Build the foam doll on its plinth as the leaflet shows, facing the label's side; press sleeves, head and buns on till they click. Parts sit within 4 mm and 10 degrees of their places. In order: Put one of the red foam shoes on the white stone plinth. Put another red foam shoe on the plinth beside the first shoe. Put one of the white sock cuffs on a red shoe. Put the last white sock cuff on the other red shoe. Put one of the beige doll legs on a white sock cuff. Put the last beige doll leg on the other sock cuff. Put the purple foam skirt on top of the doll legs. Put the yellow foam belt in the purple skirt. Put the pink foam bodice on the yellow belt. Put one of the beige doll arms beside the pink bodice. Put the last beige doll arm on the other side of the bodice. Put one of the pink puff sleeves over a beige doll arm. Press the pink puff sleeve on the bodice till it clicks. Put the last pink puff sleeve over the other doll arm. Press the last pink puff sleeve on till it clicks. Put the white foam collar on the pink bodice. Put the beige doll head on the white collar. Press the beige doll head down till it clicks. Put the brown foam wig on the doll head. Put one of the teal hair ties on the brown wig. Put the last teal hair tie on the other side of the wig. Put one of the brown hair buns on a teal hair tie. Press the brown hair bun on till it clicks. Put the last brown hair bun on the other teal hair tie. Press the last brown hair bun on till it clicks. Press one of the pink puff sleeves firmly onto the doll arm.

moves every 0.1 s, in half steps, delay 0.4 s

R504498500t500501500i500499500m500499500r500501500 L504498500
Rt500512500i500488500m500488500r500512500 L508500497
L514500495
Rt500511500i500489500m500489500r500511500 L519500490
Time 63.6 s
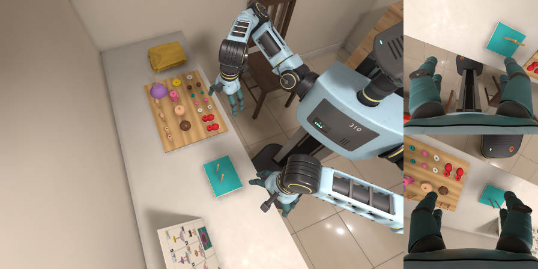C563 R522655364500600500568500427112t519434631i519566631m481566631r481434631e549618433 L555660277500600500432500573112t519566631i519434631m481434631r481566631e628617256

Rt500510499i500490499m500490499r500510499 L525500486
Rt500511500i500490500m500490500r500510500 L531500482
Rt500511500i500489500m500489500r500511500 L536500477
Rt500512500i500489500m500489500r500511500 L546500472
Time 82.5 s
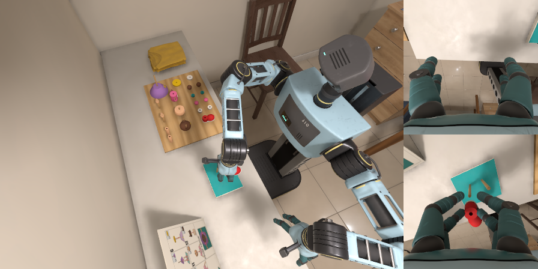C563 R521692305495600500500500600021t519482631i519518631m481519631r481482631e532640381 L574684246500600500460500592112t519566631i519434631m481434631r481566631e643660238

Rr500507498
R498498504m500493498
hold
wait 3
R502500504
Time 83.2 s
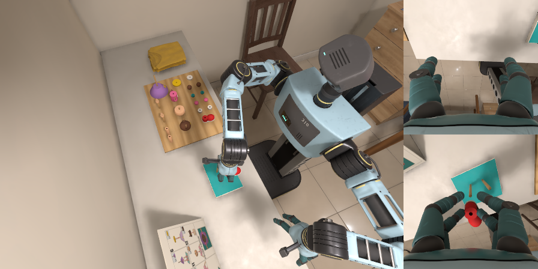C563 R521692305494600500500500600021t519482631i519518631m481518631r481482631e531640381 L574684246500600500460500592112t519566631i519434631m481434631r481566631e644660238

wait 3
R490500502m500492497
R480504501500502500500
R474506501
R474508501
R482510501m500493498
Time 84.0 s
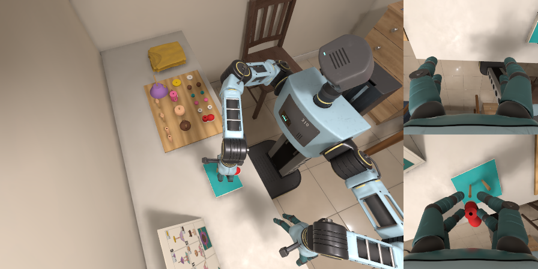C563 R520692305494600500500500600021t519482631i519518631m481518631r481482631e531640381 L574684246500600500460500592112t519566631i519434631m481434631r481566631e644660238

R492514502
R498520502500500500500
R502524502
R502534502r500508498
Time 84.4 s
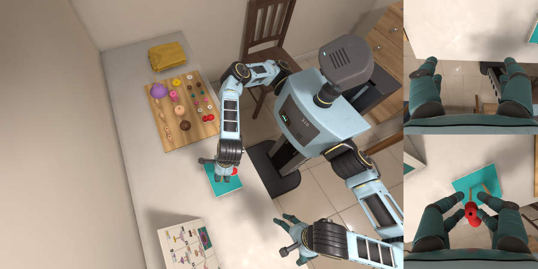C563 R517693304495600500501500600021t519482631i519518631m481518631r481482631e531642380 L574684246500600500460500592112t519566631i519434631m481434631r481566631e644660238

R500544504
R500560504e492518498
R500572504m500493498
R502580502
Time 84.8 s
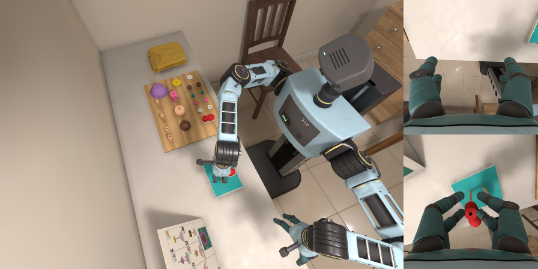C563 R516696304495600500501500600021t519482631i519518631m481518631r481482631e530643380 L574684246500600500460500592112t519566631i519434631m481434631r481566631e644660238

R502584502
R502582504
R502576504m500491497r500510497
R502560504m500490497
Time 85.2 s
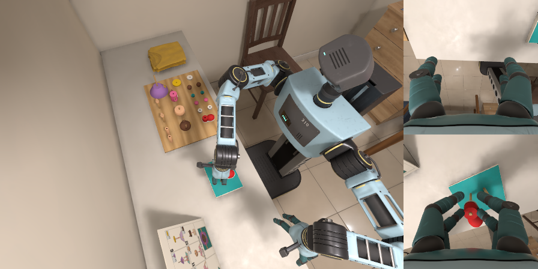C563 R516706304495600500501500600021t519482631i519518631m481519631r481481632e529647380 L574684246500600500460500592112t519566631i519434631m481434631r481566631e644660238

R502544502
Rm500489497r500511497
Rr500511496
Rm500488496
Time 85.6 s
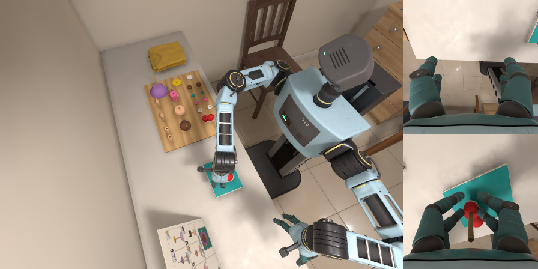C563 R516719304495600500501500600021t519482631i519518631m481520632r481480632e527652379 L574684246500600500460500592112t519566631i519434631m481434631r481566631e644660238

Rr500512496
Rm500487496
hold
Rt500489499i500511500m500499497r500501497
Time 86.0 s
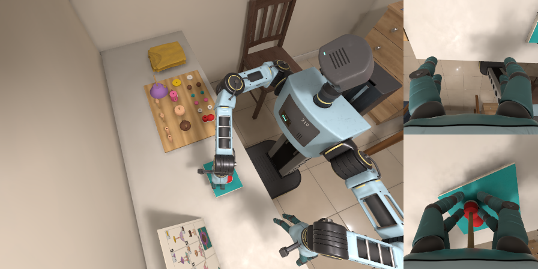C563 R516723304495600500501500600021t519482631i519518631m481520632r481480632e527653379 L574684246500600500460500592112t519566631i519434631m481434631r481566631e644660238

Rm500500497r500499497
Rm500502497r500498497
Rt500497500m500503498r500497498
Rm500504499r500496499
Rm500505501r500494501
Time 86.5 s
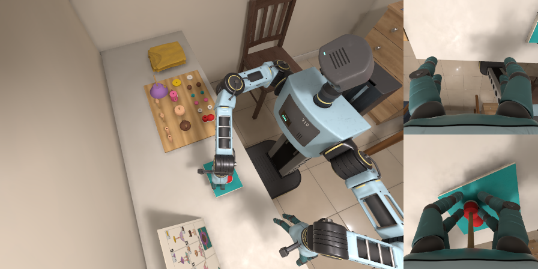C563 R516723304495600500501500600035t519474631i519525631m481521630r481479630e527653379 L574684246500600500460500592112t519566631i519434631m481434631r481566631e644660238

R500490504m500505502r500495502
R500472504m500504502r500496502
R502442504
R502408502r500499501
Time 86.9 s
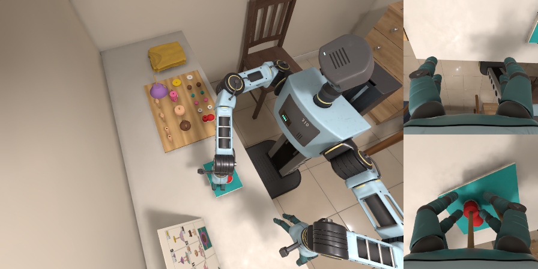C563 R516723304495600500501500600042t519471631i519529631m481525629r481475629e527653379 L574684246500600500460500592112t519566631i519434631m481434631r481566631e644660238

R500382504
R500366508
R491378530
R476406565
